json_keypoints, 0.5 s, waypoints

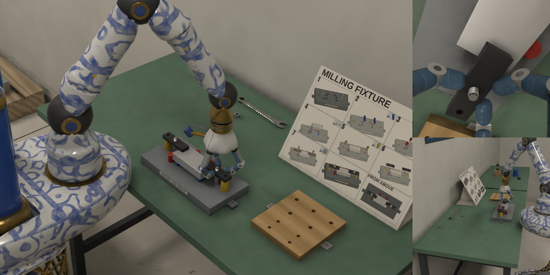R 377 -217 69, 0 -1 -100, 100 1 0, 27, tips 0 -26 133, 15 12 130, -15 12 130. Base. Camera -596 -1168 1196, 56 58 -60, 74 -67 4
{"arm": {"points": [376.9, -215.7, 189.2, 353.4, -216.7, 69.2, 400.6, -216.4, 69.2], "thumb": [0.0, -25.7, 132.6], "index": [15.5, 12.1, 130.3], "middle": [-15.2, 12.2, 130.4]}, "base": [0.0, 0.0, 0.000]}

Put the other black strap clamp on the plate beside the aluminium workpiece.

{"arm": {"points": [377.0, -215.6, 189.4, 350.3, -216.7, 69.4, 403.9, -216.3, 69.5], "thumb": [0.0, -29.6, 133.1], "index": [18.4, 13.8, 130.6], "middle": [-17.6, 13.6, 130.4]}}
